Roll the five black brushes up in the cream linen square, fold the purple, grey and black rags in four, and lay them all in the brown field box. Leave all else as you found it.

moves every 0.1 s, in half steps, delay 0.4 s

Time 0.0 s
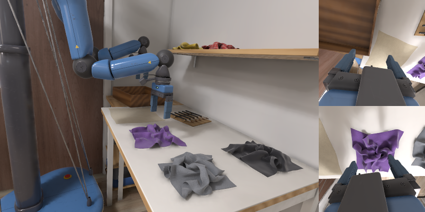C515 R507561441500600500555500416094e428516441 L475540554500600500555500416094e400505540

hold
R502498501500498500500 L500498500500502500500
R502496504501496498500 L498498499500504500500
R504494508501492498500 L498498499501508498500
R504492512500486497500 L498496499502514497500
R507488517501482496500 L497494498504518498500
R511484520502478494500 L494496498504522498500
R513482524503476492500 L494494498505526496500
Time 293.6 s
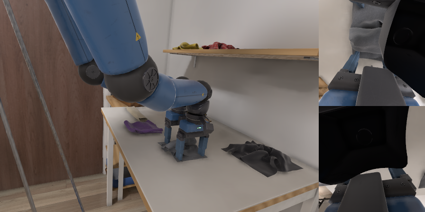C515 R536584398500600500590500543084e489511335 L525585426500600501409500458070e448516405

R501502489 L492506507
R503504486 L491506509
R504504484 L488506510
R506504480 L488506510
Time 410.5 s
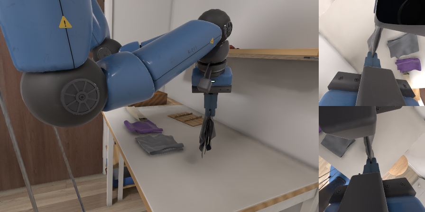C515 R541537378521591535597486479004e473514308 L547535403515598509403513521004e462503397

R508486524502476492500 L490488524504476493500
R507486526504476493500 L488488523504476493500
R507486526504478493500 L488488523504476493500
R506486528504478493500 L487490525504478493500
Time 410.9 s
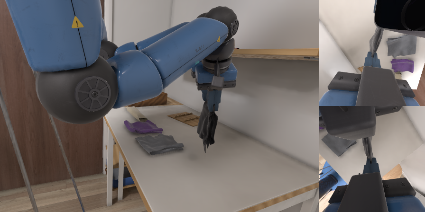C515 R544534383519589541598481496004e476513310 L545533408519597514402519504004e459504398

R504488527503480495500 L488490523503480495500
R502488526503482495500 L488492523503482495500
R502490526501484494500 L488492523501484494500
R502490526501486494500 L487494525501486494500
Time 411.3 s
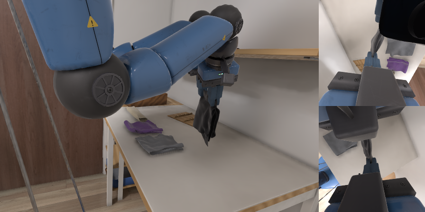C515 R545532388517588545596476511004e480512313 L543531413521596519404524489004e457506399

R501490525500488496500 L489494526500488496500
R498492526500488496500 L489494526500490496500
R496492529500490496500 L488494528500490496500
R495492531498492495500 L487496529500490496500
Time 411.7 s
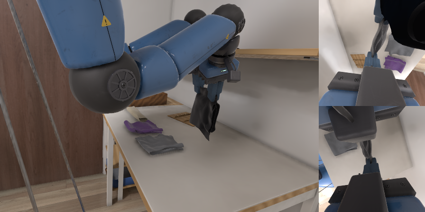C515 R546529394514586549592471525004e483511317 L540529419523594524408529475004e454507399

R495492531498492495500 L486496531497490496500
R493494530500492496500 L487494529497492496500
R493494528499492497500 L489496526499492497500
R494494524499494497500 L492498521501494498500
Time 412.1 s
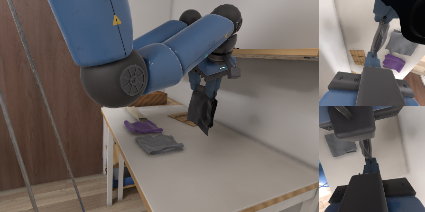C515 R546527401513586550589468533004e485509320 L537528425524594526411532467004e452508401

R495496518 L493496514501496498500
R497498510500498500500 L495496511
R498496504500498500500
R499498502
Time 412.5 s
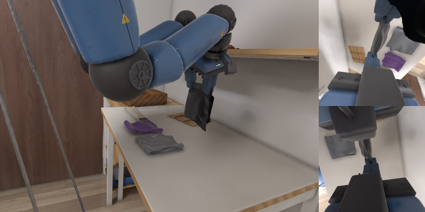C515 R544526407513586550586465538004e487508324 L535527431525593526414534461004e450508403

hold
hold
L500500500
hold
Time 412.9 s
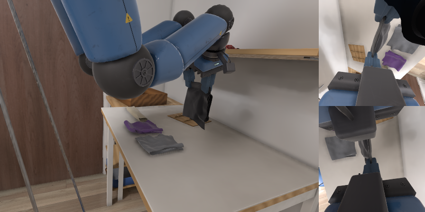C515 R544526409512586550585465540004e487507326 L534526433525593526415534461004e450509403

hold
hold
hold
hold
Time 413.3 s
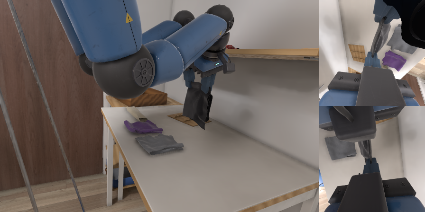C515 R544526409512586550585465540004e487507326 L534526433525593526415534461004e450509403

hold
B500502500
B501507501
B502514502
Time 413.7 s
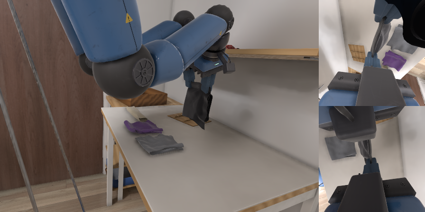C515 R544526409512586550585465540004e487507326 L534526433525593526415534461004e450509403

B502521503
B503527504
B504532505
B504537506
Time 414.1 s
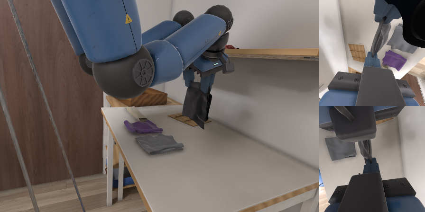C515 R543526411512586550585465540004e487507327 L533526434525593527415534461004e449509405

B505542506
B505547506
B506552507
B506555508
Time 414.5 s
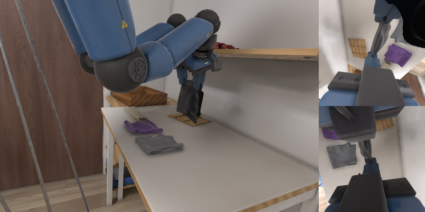C515 R538526425511586550584465541004e484507339 L528526448525593527415534459004e445509416

B507558509
B507562509
B507564509
B507566510
